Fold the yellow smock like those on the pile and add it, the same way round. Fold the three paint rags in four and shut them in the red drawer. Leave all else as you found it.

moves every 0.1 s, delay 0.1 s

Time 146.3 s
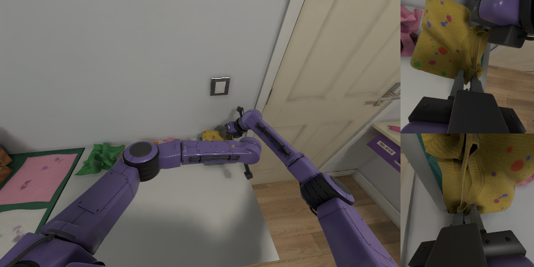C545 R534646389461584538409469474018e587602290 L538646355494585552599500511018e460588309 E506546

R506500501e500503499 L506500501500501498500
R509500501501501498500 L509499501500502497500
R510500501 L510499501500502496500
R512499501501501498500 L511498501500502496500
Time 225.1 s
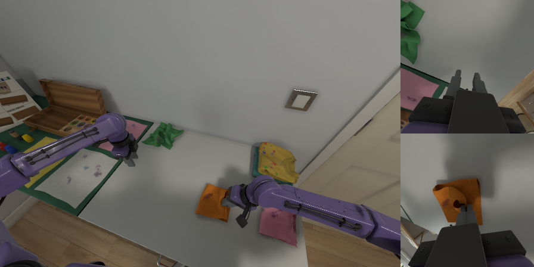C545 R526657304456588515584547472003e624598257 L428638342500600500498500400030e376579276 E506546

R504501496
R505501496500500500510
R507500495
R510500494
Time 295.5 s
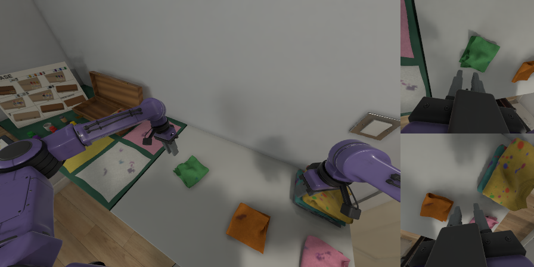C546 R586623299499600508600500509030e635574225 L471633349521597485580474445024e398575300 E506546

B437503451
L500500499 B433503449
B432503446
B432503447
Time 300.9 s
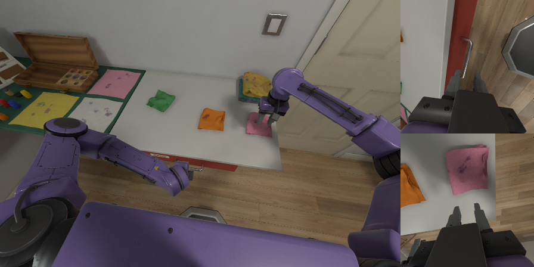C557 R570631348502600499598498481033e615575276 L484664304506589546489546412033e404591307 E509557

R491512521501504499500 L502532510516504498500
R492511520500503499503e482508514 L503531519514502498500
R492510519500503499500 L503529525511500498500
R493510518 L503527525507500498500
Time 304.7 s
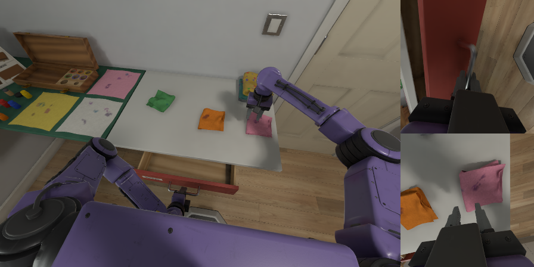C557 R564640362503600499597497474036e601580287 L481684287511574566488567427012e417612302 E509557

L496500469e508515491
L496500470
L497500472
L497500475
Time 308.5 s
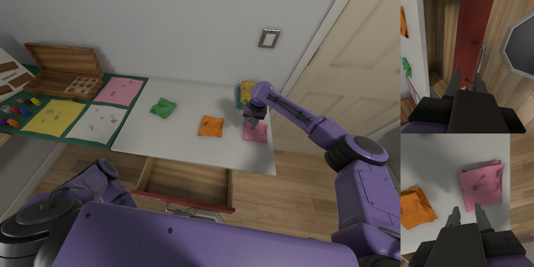C557 R564656362503600499597497474036e599588288 L477678262511577563487564424032e415625289 E509557

Re498494500 L500489500e500489500
L500493500e500494500
L500497500e500498500
hold
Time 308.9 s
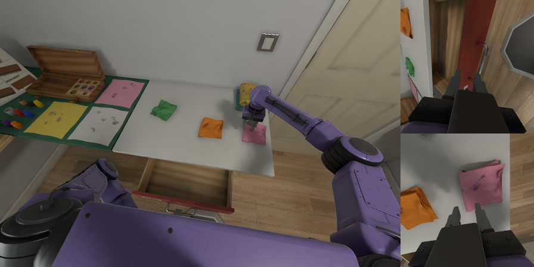C557 R564660362503600499597497474036e598589288 L477678262511577563487564424032e415625289 E509557

hold
hold
R500502501500501499500 L503500511498498500500
R501505503 L506500522496497500500
R502508505 L509498532494496500500
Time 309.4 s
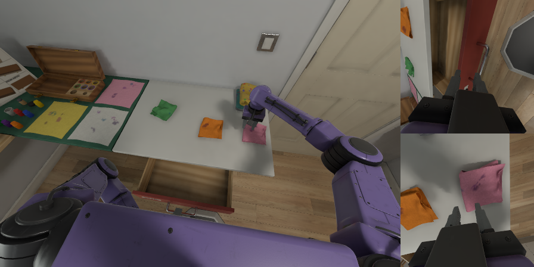C557 R564660362504600499596496473036e598589288 L478678265510578562488563423032e415624290 E509557

R503510507500500499500 L510497535493496501500
R502511507500501499500 L510496537492495501500
R501512506499501498500 L509495539492494501500
R502512505 L508493541491492500500
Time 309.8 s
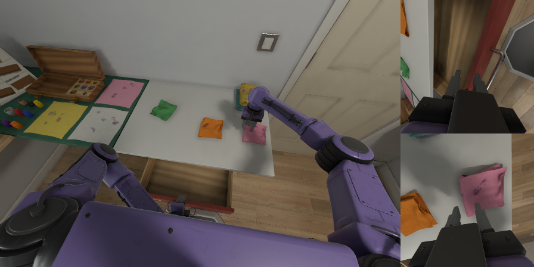C557 R565664364505600499596495473036e594590289 L481677277506583556491556418032e416615299 E509557

R501513505500501498500 L507491542489490500500e490469516
R502513505 L506488544487488499500e486469511
R502514504500501498500 L506485545487487499500e485470509
R502513503 L504482546487486499500e487472507
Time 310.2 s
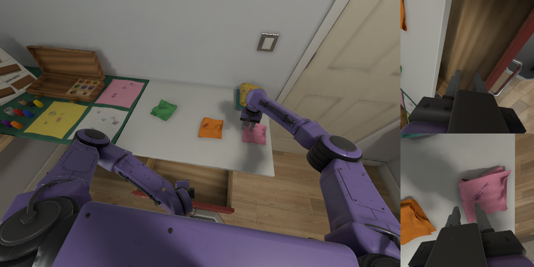C557 R566669366507600498596493471036e590592291 L484674293500590544503544410032e413604306 E509557

R500514502500501499500 L503482547487485498500e488473506
R500513501500501499500 L502483549488485496500e487478502
R500513500 L500484550489485494500e485481499
R500512500 L495485552491484492500e481484495
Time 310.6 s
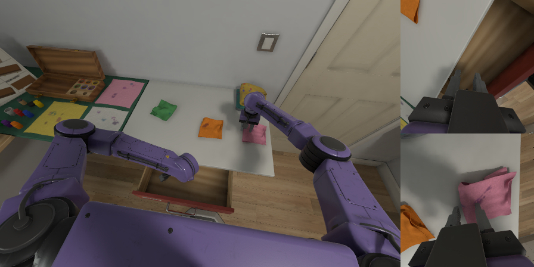C557 R566673367508600497595491471036e586594292 L485668308495595530519530407032e408594308 E509557

R500512500 L489485553493483490500e479487491
R500510500 L483486555494483490500
R500509500500500500497 L479487555494484490500
R500505500 L477489555494484490500
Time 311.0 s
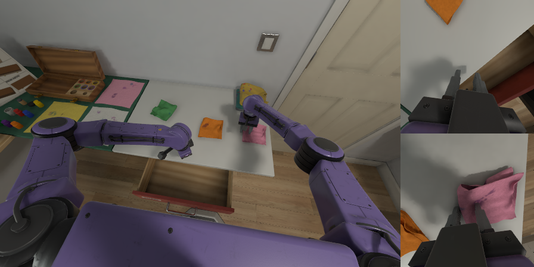C557 R566678367509600497595491471036e583596292 L482662330502598518544515411032e401588306 E509557

R502503499500500500494 L477490555495484490500e486495491
R504503499 L477494554495484491500
R504503499500500500490 L479497553497484493500
R505503499500500500490 L479498552499484497500
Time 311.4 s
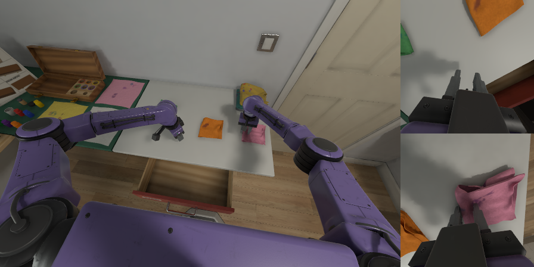C557 R567678367508600497595491470020e583596292 L473659351511599512562503421032e397586303 E509557

R504503498500500500496 L480499551501484500503e511501508
L481501549502485502500e515504510
R504503499500500500492 L481502547502485503500
R504503499 L482502545502486503500
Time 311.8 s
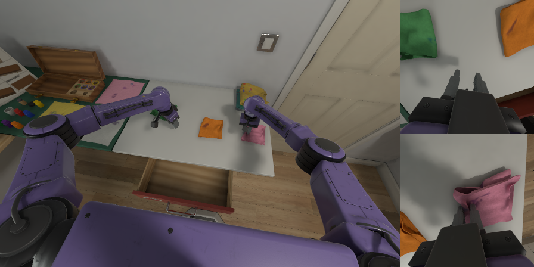C557 R568678367508600498595491470011e584596292 L466659369509599514576502435035e400586306 E509557

R505503499 L482503543502486503500
L483504540502487502500
R504503498499500500495 L484504538503488502500
L485504535502490502500e521506508
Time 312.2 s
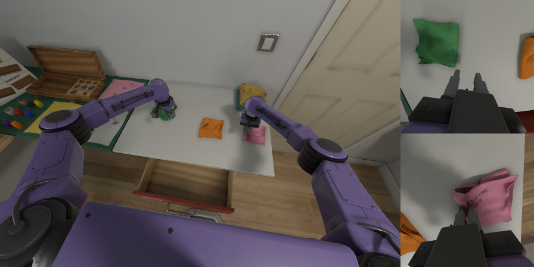C557 R568678367508600498595492471010e585596291 L459660385504598517586505450035e407586310 E509557

R503504499499500500495 L487504531502491503500
R502504499500500500495 L492504520501494502500
R502504499500500500495
hold
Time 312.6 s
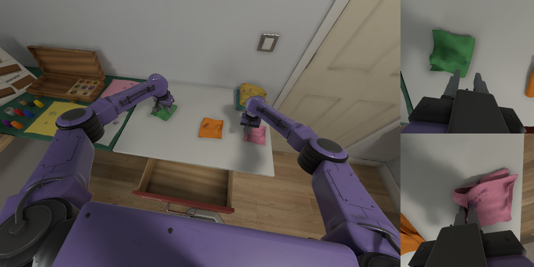C557 R569678366508600498595491471009e586596291 L455661395500598519591508459035e415587313 E509557

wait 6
L501500501
hold
hold
R505493498499500498500
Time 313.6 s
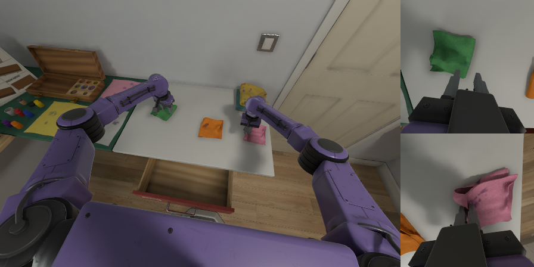C557 R569678366508600498595491471009e586596291 L455661395500598519591508459035e416588313 E509557

R508481497498500497500e511493498
R510469497498500496500e516488497
R509463495499500496500e519485497
R509458493499499496500e521481496
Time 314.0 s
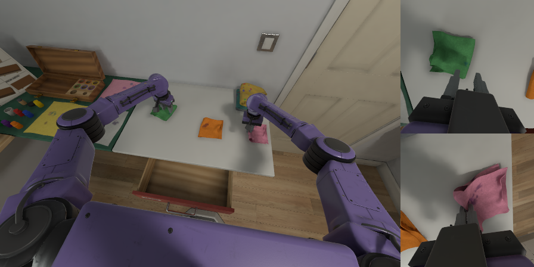C557 R571673365511599496595488471006e589594290 L455661395500598519591508459035e415587313 E509557

R508455491499498497500e522479495
R506456488498497497500e521480494
R501461484499497497500
R491466475499497498500
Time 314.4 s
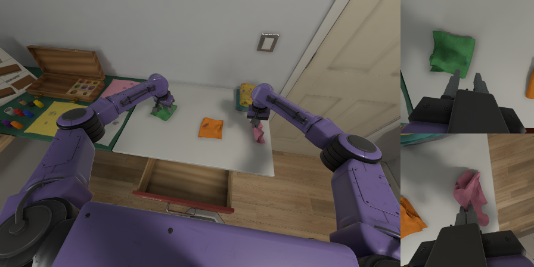C557 R574657362516599496595484473006e597587289 L455661395500598519591508459035e415587313 E509557

R481470466499497498500
R472476456498497498500e518485490
R467481451498497498500e514490491
R466489449498498498500e510493493
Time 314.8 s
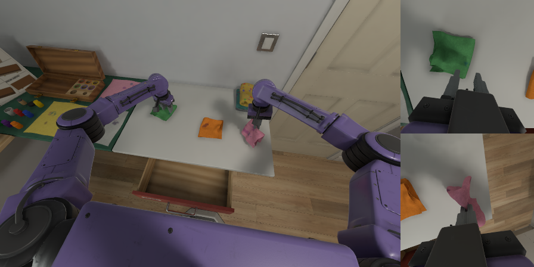C557 R568645351519598497595481477003e605580285 L455661395500598519591508459035e415587313 E509557

R467494450498498498500e505492497
R467500450498498498500e501494500
R466500451499498498500e499492502
R465500451499498498500e495492505
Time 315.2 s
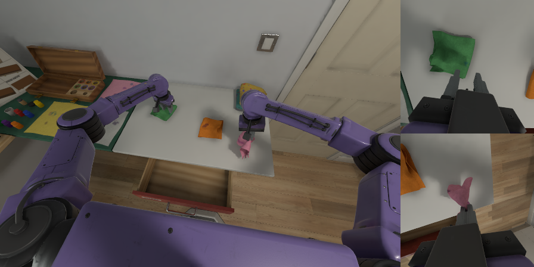C557 R556643333522598496596478480003e608578283 L455661395500598519591508459035e415588313 E509557

R466500451499498498500e490494508
R467500453498499498500e487495510
R467500454498499498500e484495512
R467502454499499497500e478496515
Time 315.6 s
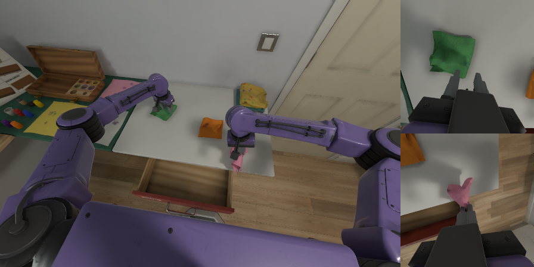C557 R543643316524597496595475483003e606575285 L455661395500598519591508459035e415587313 E509557

R466505454499499497500
R469509457499500497500
R473512463499500497500e472502515
R482516474499500498500
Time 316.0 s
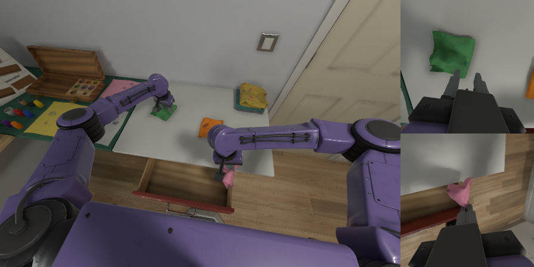C557 R531644300528596496594471484003e597573291 L455661395500598519591508459035e415587313 E509557

R490521485499500499500
R498528494
R501532497e498523498
R502523498e501519497
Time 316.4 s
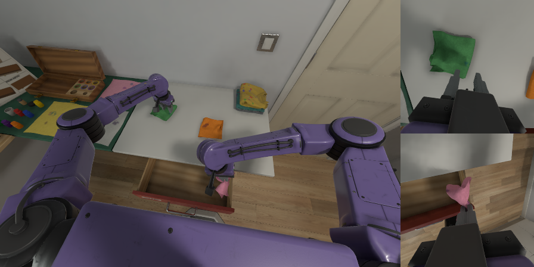C557 R526652293531595495594469484003e591577294 L455661395500598519591508459035e415587313 E509557

R501511499500500500500
hold
hold
L500500500
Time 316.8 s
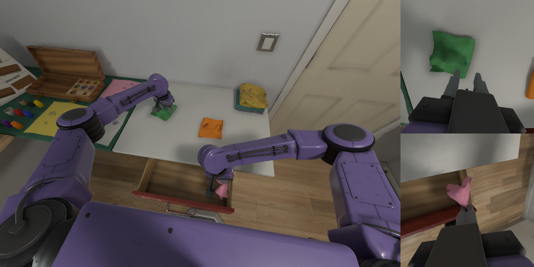C557 R527658292530595495594469484003e590582293 L455661395500598519591508459035e415587313 E509557

hold
R500502499
R499509498
R499518497
R499524497e496517498
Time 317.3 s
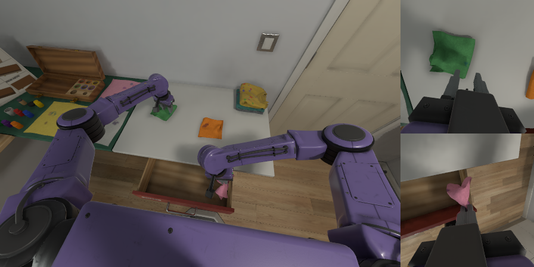C557 R527659292530595495594469484003e590583293 L455661395500598519591508459035e415587313 E509557

R498528497e496521497
R497531498e495523496
R494532500500500502500e494524495
R487533502501500503500e490525495
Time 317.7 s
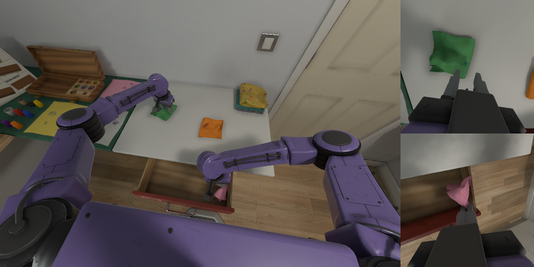C557 R526669291531595494594469484003e588589292 L455661395500598519591508459035e415587313 E509557

R481533503501500504500e485525496
R475530505501499504500e480524497
R471526506501499504500e477521498
R468523508501500504500e475519498
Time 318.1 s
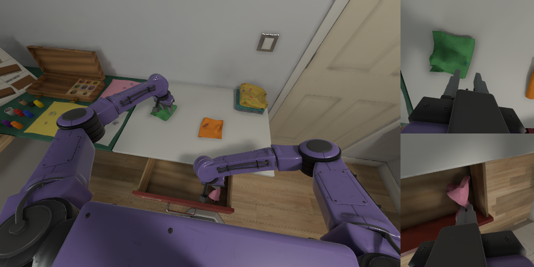C557 R520681292527596495595472484003e583599291 L455661395500598519591508459035e415587313 E509557

R466520509501500505500e474517498
R466518510501500505500e475516497
R467516509501500505500e476514496
R470514509501500505500e477512496
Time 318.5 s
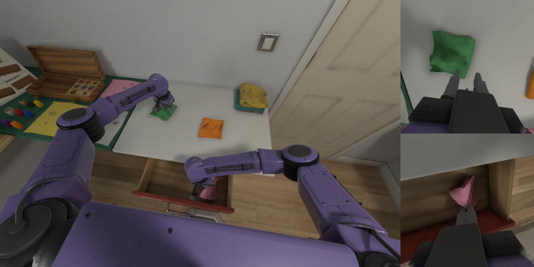C557 R508689295523597496596477484003e574605290 L455661395500598519591508459035e415587313 E509557

R472513508501500505500e479510496
R474510508501500504500e481508496
R478508507501500504500
R486504505
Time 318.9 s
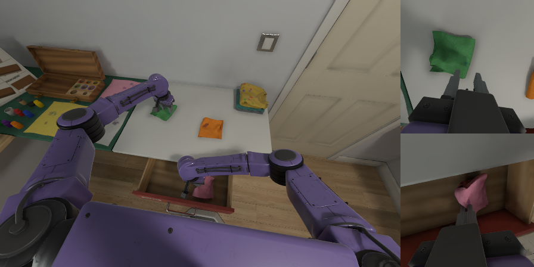C557 R499694298518598496597481484003e565609289 L455661395500598519591508459035e415587313 E509557

R494502502
hold
hold
hold
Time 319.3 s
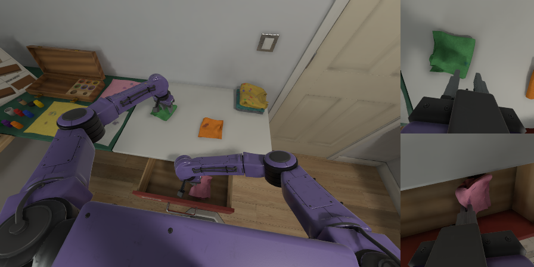C557 R494695300516599497597484483003e562610288 L455661395500598519591508459035e415588313 E509557

hold
R494503502500500501500
R487507503500500502500
R481510505499500504500
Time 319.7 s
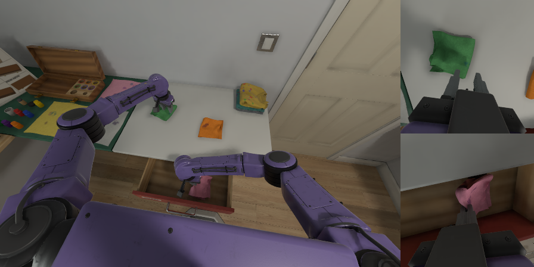C557 R493696300515599497597485483003e562610288 L455661395500598519591508459035e415588313 E509557

R478512505499500504500e483509493
R477515506499500505500e481511491
R476517505499500505500e479511490
R478517505499500505500e478509490
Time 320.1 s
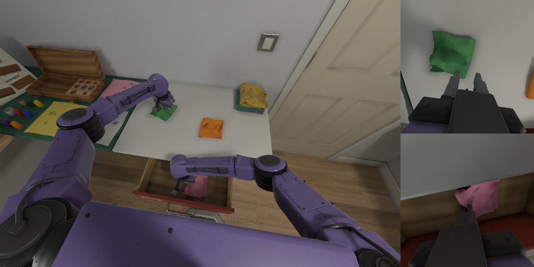C557 R485701302510599495598489483003e555613286 L455661395500598519591508459035e415587313 E509557

R479517504499500504500e477508489
R483517504500500503500
R486515503500500503500
R491510502
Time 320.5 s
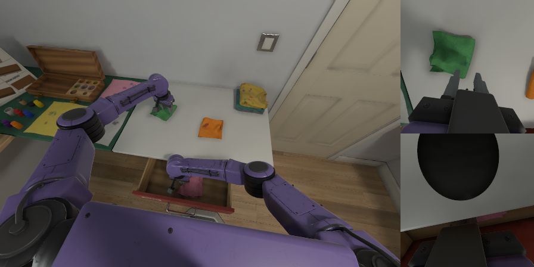C557 R478707304506600494598493483003e547616282 L455661395500598519591508459035e415587313 E509557

R496504501500500501490
hold
hold
hold
hold
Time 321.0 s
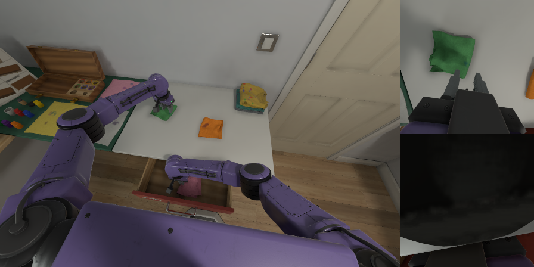C557 R476709304505600494598494483003e544617281 L455661395500598519591508459035e415587313 E509557

hold
R501502500500500501511
R501503500500500501525
R502504500
R503502499500500500500
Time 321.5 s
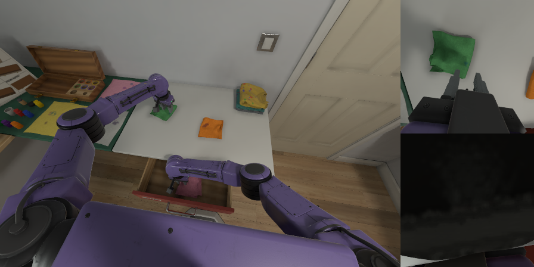C557 R476709304504600494598495483028e544617281 L455661395500598519591508459035e415587313 E509557

R503497499
R502494499
R501494500
hold
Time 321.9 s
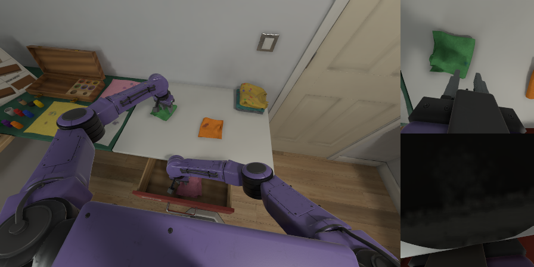C557 R477708304504600494598495483028e545617281 L455661395500598519591508459035e415587313 E509557

hold
hold
R501488499501500501500 L501501501
R503475498501500502500e521494510 L501502503
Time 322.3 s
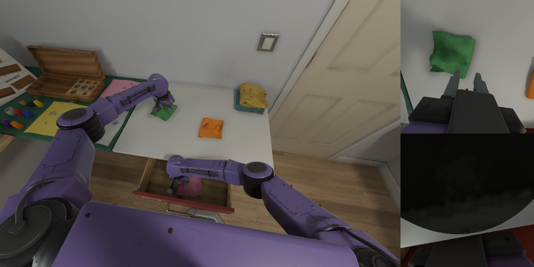C557 R477708304504600494598495483028e546616282 L455661395500598519591508459035e415587313 E509557

R506466498502500504500e529491514 L501503504
R509464498502500504500e531489513 L501504505
R514463498e531486513 L501504505
R519463496e531484512 L501505505500500501503
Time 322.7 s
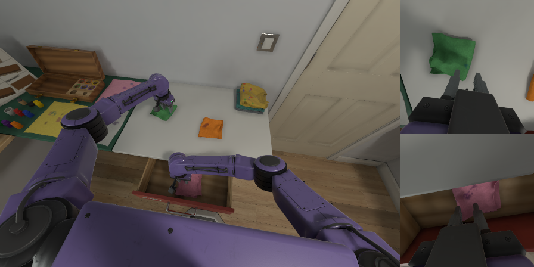C557 R479696303500600497599500483028e555613286 L455662397500598519591508459035e417588314 E509557

R527463495501500499500e535482512 L501505505
R533462494e540480510 L501506506
R540463494501500499500e545479507 L502506506
R544464494501500500500e548478503 L501506506
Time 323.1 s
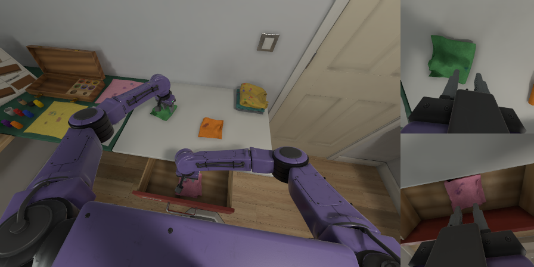C557 R489682301499600499599500483028e568607290 L456664399499598519591509459038e421589315 E509557

R548468493e550478498 L501506505
R549471492501498500500e550479493 L500506505500500501500
R551475492500496500500e552480487 L501506505
R554477492500495500500e553481481 L501507504
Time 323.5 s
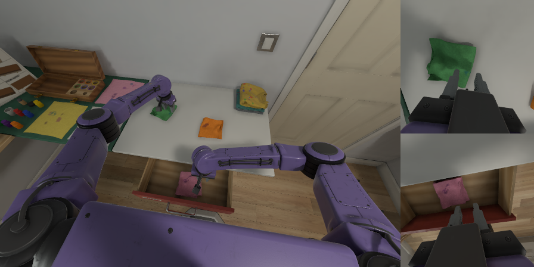C557 R506670299499600501599501485028e586599290 L456667401499598519591509459038e426590315 E509557

R557479493499494501500e555482473 L501507503
R559480494500494501500e556482466 L500507503500499501503
R560483494500494501500e554482459 L500507502
R560485493500494501500e551482453 L500508502
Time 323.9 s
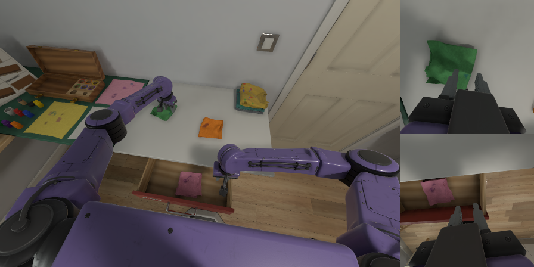C557 R527662296497600501600503492028e607592280 L456669402498598518591510459041e430591316 E509557

R560488493499494501500e546482448 L500508501
R559490493499494501500e540482445 L500508501
R557492494499494501500e534483443 L500507500
R555494494499493502500 L500507500
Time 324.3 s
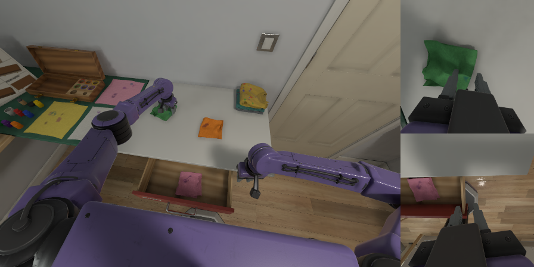C557 R548658293494600500600506500028e624586261 L456673402497598518591510459041e434593316 E509557

R553495494499493503500 L500507500
R551496494500494503500 L500507500
R549496495500494502500 L500507500
R546497495500494502500 L499507500
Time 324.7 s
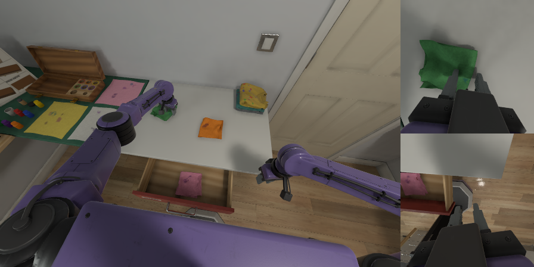C557 R568656291491600499599510508028e633579240 L456675402497598518591510460041e437594316 E509557

R543498495499495502500 L500507500
R540499495499495502500 L500506500
R537499496499496502500 L500506500
R533499497500496502500 L500505500
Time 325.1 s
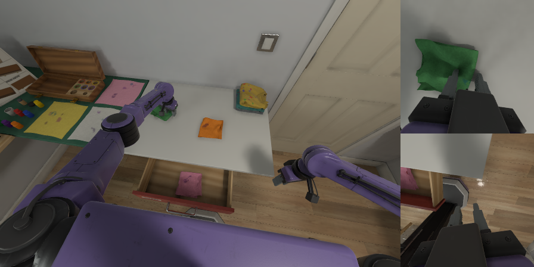C557 R583656289488599498598512515028e634575225 L456678402497598518591510460041e439595315 E509557

R522500498
hold
hold
R500500501
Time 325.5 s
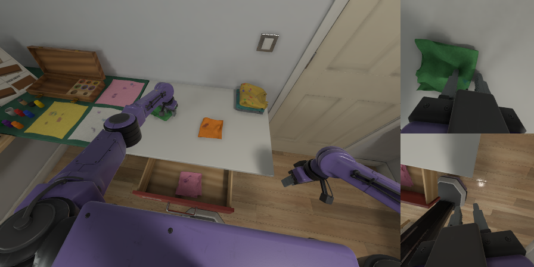C557 R591655289486599498597514518028e634573220 L456678403498598518591510460040e441596316 E509557

hold
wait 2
R499500501
R499500502
hold
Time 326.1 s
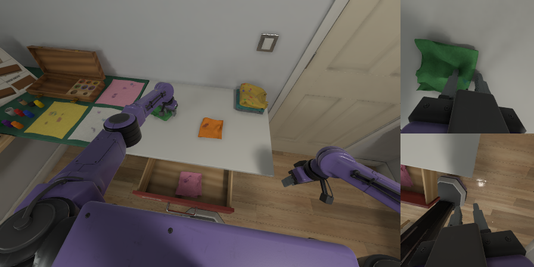C557 R591655289486599498597514517028e634573219 L456678403498598518591510460040e441596316 E509557

hold
hold
L499504501500500501497
L498504501501500502493
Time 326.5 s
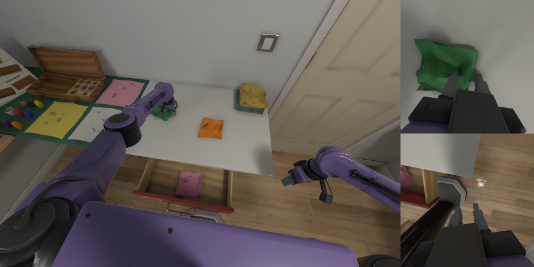C557 R591655289486599498597514517028e634573220 L456678403498598518591510460041e441596316 E509557

L497504502
L496504503502500503495
L495504503
L494504503502499504491
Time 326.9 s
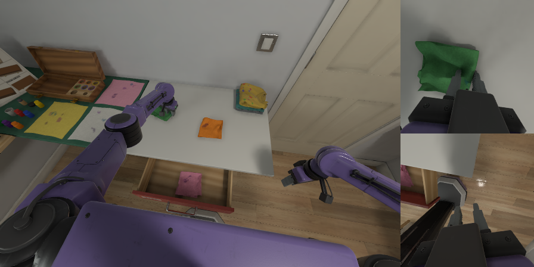C557 R590655289486599498597514517028e634573220 L456678403496598519591512459029e441596316 E509557

L493504503502499504490
L494504503502499505496
L493504504502499505500
L493504504503499505493
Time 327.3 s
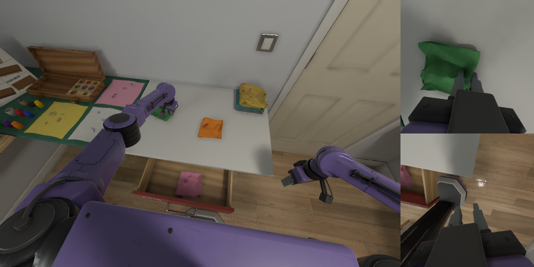C557 R590655289486599498597514517028e634573220 L455678403492597521590516460018e440596316 E509557

L492505504503499505500
L495505503503499505497
L494505503502499505500
L496505503502499504496
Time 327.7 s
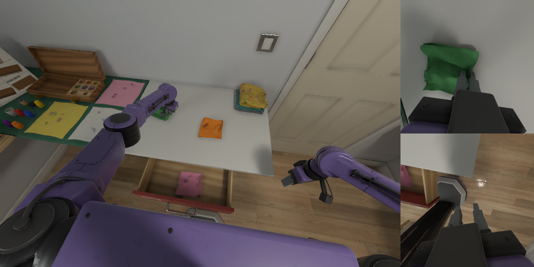C557 R590655289486599498597514517028e634573220 L454678404486596524590523462009e440596316 E509557

hold
hold
hold
hold
